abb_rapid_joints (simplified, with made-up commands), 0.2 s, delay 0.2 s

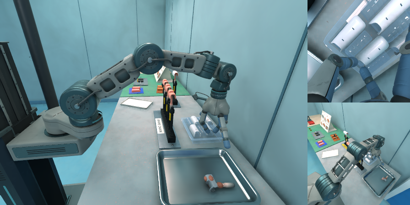R joints 36 -38 52 56 0 72 5, 707 -80 63, 0 0 -100, 100 -5 0, 12, tips 0 -15 158, 124 0 138, 0 16 158, -124 0 138. Torso joints 535. Base. Camera 381 -592 435, 11 91 -40, 99 -12 0
MoveAbsJ [36.0,-37.9,52.3,55.8,-0.4,72.0,4.8], v10, fine, tool0;
g_MoveTo 12.2;
Set_thumb [0.0,-15.4,158.0];
Set_index [123.8,0.0,138.3];
Set_middle [0.0,15.8,157.8];
Set_ring [-124.0,0.0,138.1];
Set_torso [535.1];
Set_base [0.0,0.0,0.0];

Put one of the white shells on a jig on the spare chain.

MoveAbsJ [33.5,-37.8,51.4,55.3,-0.3,73.3,7.2], v150, fine, tool0;
g_MoveTo 36.8;
Set_thumb [0.0,-28.2,158.0];
Set_index [123.4,0.0,138.7];
Set_middle [0.0,27.7,157.8];
Set_ring [-123.4,0.0,137.9];
